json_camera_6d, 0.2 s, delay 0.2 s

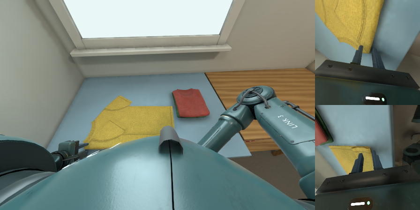R 81 211 514, -1 10 99, 0 99 -10, 25. L -355 213 513, 0 10 99, 0 99 -10, 27. Base. Head 5 52. Camera 565, 0 -62 -79
{"right": {"position": [0.081, 0.211, 0.514], "rotation": [1.000, -0.003, 0.010, 0.004, 0.995, -0.102], "gripper": 0.025}, "left": {"position": [-0.355, 0.213, 0.513], "rotation": [1.000, 0.003, -0.001, -0.004, 0.995, -0.104], "gripper": 0.027}, "base": [0.000, 0.000, 0.000], "head": [0.088, 0.907]}

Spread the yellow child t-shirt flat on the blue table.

{"right": {"position": [0.081, 0.212, 0.492], "rotation": [1.000, -0.004, 0.010, 0.006, 0.966, -0.258], "gripper": 0.029}, "left": {"position": [-0.354, 0.215, 0.491], "rotation": [1.000, 0.004, -0.001, -0.004, 0.966, -0.259], "gripper": 0.030}, "base": [0.000, 0.000, 0.000], "head": [0.089, 0.906]}
